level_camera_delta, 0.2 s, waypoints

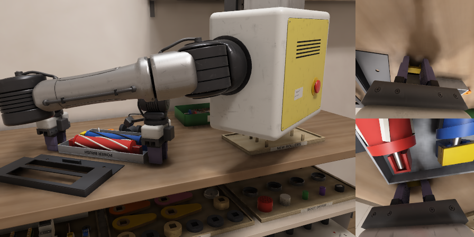R -67 338 808, 1 100 0, 35 0 94, 27. L -410 338 931, 0 100 1, 34 -1 94, 27. Base. Camera 352, -1 27 96, 100 3 0

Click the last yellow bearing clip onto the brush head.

R496452501501499501473 L505450498500500500473 B500500500
